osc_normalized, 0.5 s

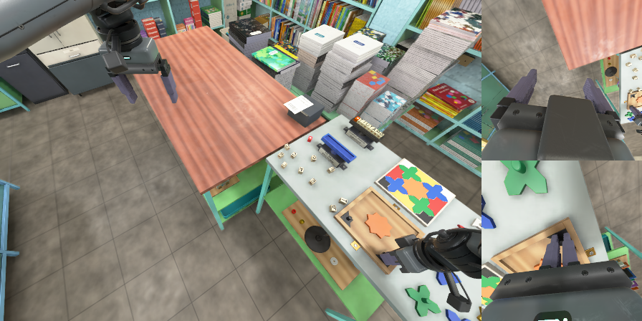R 253 -438 829, 0 0 -100, -27 96 0, 10. L 604 214 1129, 0 0 -100, 0 -100 0, 94. Base. Camera 229 -1 1418, 53 -1 -85, -2 -100 0

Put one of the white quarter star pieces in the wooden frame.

[0.000, 0.000, 0.004, 0.000, 0.000, 0.000, 0.40, 0.000, 0.000, 0.000, 0.000, 0.000, 0.000, -1.00, 0.000, 0.000, 0.000]
